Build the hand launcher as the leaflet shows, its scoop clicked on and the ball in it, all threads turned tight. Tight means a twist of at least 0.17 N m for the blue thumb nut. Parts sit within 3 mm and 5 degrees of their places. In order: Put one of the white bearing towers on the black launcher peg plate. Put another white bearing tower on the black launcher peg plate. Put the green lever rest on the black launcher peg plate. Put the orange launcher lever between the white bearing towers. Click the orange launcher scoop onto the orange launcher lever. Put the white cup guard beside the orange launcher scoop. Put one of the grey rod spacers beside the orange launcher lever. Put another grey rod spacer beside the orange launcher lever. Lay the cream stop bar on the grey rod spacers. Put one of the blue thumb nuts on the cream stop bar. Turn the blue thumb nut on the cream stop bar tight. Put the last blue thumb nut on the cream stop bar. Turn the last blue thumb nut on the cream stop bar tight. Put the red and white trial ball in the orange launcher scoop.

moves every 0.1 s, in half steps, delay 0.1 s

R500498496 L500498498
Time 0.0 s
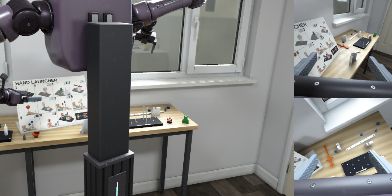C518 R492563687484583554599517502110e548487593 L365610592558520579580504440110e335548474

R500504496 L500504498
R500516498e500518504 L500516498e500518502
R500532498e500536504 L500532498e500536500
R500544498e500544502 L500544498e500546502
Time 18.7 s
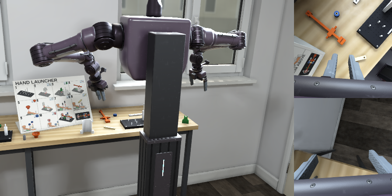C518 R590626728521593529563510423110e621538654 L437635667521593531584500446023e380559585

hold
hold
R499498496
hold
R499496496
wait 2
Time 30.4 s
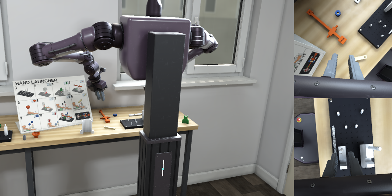C518 R507659675468594488465500594023e589548682 L435635666520593532585500448023e380558584

R501410497 L441500479500482500500
R508408499499508498519 L443500478502480499500
R520430501496520495500 L458500484502486499500
R536460506494536489500 L478498491500492500500
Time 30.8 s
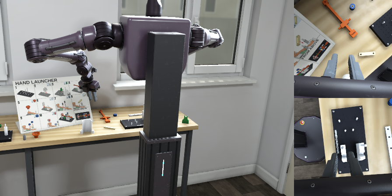C518 R509641675468594489470501595023e595539680 L423635662515593535591500459023e378553575

R555492511494554485500 L493498498
R565512514496566484500e528496479
R570522510496568484500
R569524513499568485500
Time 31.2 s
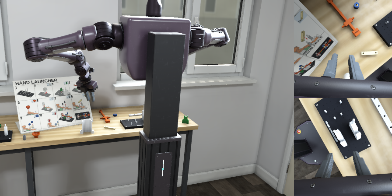C518 R521640678476597498513505599042e603537675 L421635662514593535592500462023e377551574

R568524511500570487500
R568524511503570490500
R568524511505570492500
R568524511507570495500
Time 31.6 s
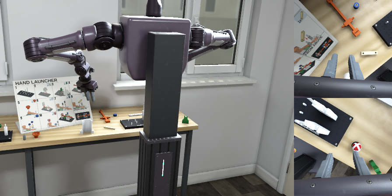C518 R536645681486599509563502578042e610539668 L421635662514593535592500462023e377551574

R567522514508570497500
R569522513508570499500
R568522511511570500500
R565522510513568501500e517496477
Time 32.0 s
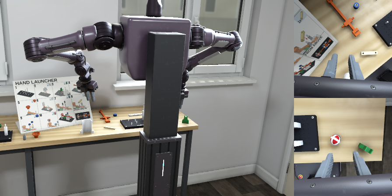C518 R549650684494598518592498540042e616540661 L422635662514593535592500462023e377551574

R562520511514564503500e515498477
R551516511512554504500e512502481
R536512506510536503500e508502486
R522506502507520502500e502498495
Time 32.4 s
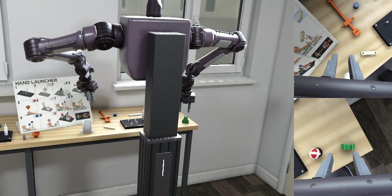C518 R564655687504596529599499489042e620540655 L422635662514593535592500462023e377552574

R508502499503508501500e496500501
Re501500502
hold
hold
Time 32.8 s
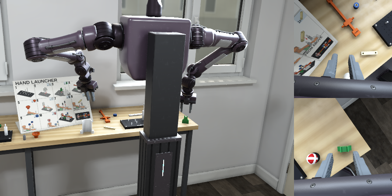C518 R565656687505595530598500483042e621540654 L422635662514593535592500462023e377551574

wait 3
R499500496
R497500497
hold
hold
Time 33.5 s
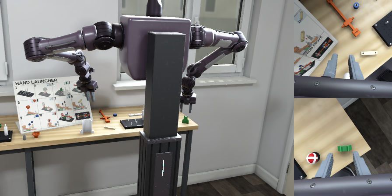C518 R565656687505595530598500483042e621540654 L422635662514593535592500462023e377551574

hold
R508514504
R512528508e492514507
R510534509 L502500499
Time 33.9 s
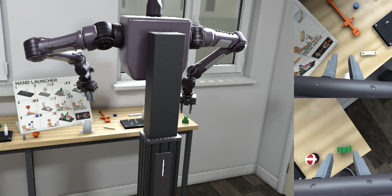C518 R566657687505595530598500483042e620540654 L422635662514593535592500462023e377551574

R506536511
R502530510
R502524506
R503512501
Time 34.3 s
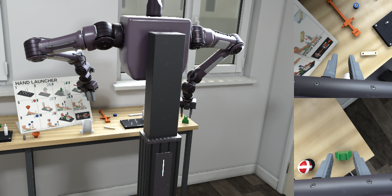C518 R567666690505595530599500483042e618544658 L422635662514593535592500462023e378551574

hold
hold
R501500497500500500460
R499500498500500500460
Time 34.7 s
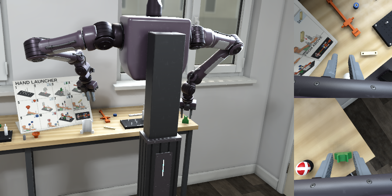C518 R567667690505595530598500483042e617544658 L422635662514593535592500462023e378551574

R499498498500500500460
R499498498500500500465
hold
hold
